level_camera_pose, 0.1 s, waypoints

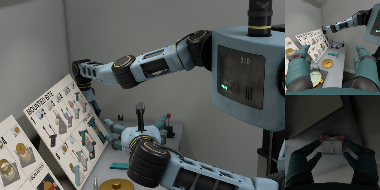R -253 631 1682, 0 100 0, -80 0 60, 57, tips 18 -36 131, 19 37 131, -19 38 131, -19 -37 131. L -27 380 947, -12 7 99, 99 0 12, 112, tips 19 66 131, 19 -66 131, -19 -66 131, -19 66 131. Base. Camera 679, -1 30 95, 100 3 0
R437658670500600500420500560057t500500500i500500500m500500500r500500500 L493595487488507599599500512112t500500500i500500500m500500500r500500500 B500500500

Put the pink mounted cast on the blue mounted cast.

R437659671500600500420500560060t500496500i500503500m500502500r500496500 L494595487488507599599500512112 B500499500
